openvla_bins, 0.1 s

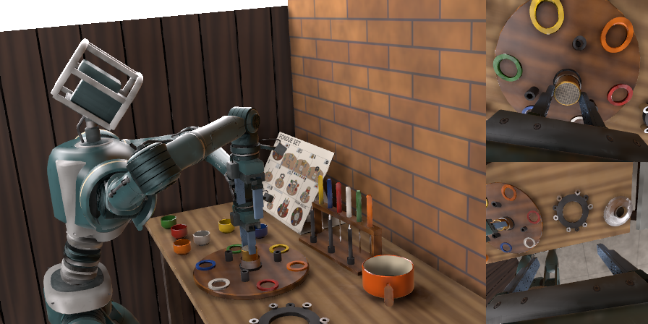R 16 105 1434, 7 96 26, 34 22 -91, 110. L 17 252 1786, 8 96 27, 35 23 -91, 48. Base. Camera 803, -8 -96 -27

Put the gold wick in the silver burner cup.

128 128 128 128 128 128 255 128 132 129 128 128 128 89 128 128 128
